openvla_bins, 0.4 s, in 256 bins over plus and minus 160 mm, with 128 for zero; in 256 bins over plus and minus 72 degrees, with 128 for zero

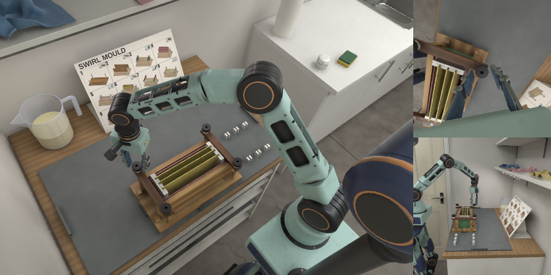R -231 88 1002, -7 57 82, -96 -27 11, 48. Base. Camera 1052, 8 -57 -82

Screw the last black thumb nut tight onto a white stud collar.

127 128 128 123 170 188 1 128 128 128
